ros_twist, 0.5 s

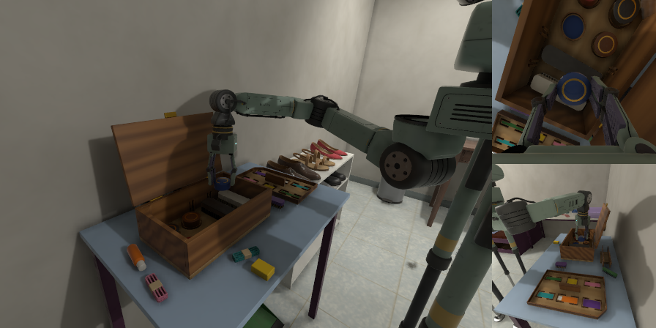R 705 161 136, -6 8 -100, 87 49 -1, 55. Base. Camera 218 647 456, 58 -73 -36, -77 -63 3

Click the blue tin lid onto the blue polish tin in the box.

twist: {linear: {x: -0.102, y: 0.181, z: -0.097}, angular: {x: 0.02, y: -0.01, z: 0.50}}
gripper: {position: 0.047}
cmd_vel: {linear: {x: 0.000, y: 0.000}, angular: {z: 0.000}}
